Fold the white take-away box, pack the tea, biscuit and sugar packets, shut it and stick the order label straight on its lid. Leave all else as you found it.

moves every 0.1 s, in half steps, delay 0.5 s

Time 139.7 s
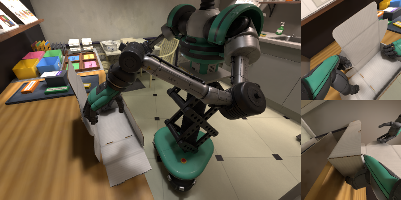C536 R441612393448581471532486406010t516533624i521557624m504559624r487560623l472561609e490569505 L466574336503597525598492518063t515490624i521414625m504410625r487413622l472412609e566560331

Rt500502500r499500500l501500500 L439502501
L459518511t500499500i500503500m500502500r500503500l500502500
Rt500501500 L481530514i500501500r500504500l500503500
Rt500501500 L491534516t500489499i500505500m500502500r500506500l500505500
L495538515t500497500m500505500r500504500
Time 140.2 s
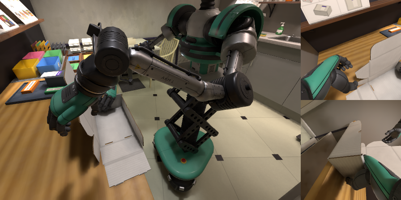C536 R441612393448580471532486406011t516532624i521557624m504559624r488559622l472561609e490569505 L455561318492591540594493534052t515484624i521419625m504415625r487415622l472413609e555552332

L495538515t500496500i500505500m500505500r500505500l500505500
Rt501501500l499500500 L496538517i500504500m500505500
L497534517t500497500i500502500m500501500r500505500l500505500
Rt501500500 L500522510t501485497i500508499m500504499r500504500
L505508505t500497500i500505500m500505500r500504500l500504500
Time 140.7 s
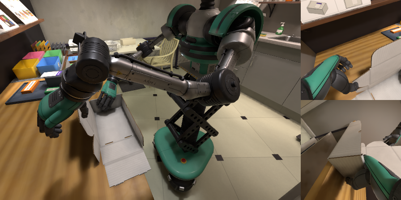C536 R441612393448580471532486406011t516532624i521557624m504559624r487560622l473562609e490569505 L447567321491591540593494535047t515482624i521421625m504418625r487421622l472419609e548551336

L507498503498500502500t499502500i500505500r500504500l500504500
L509498502t499507501i500504500m500504500r500505500l500505500
L509500504500500502500m500505500r500504500l500504500
L511500504500500502500i500504500m500505500r500505500l500505500
L513498505499500504500i500504500m500504500r500504500
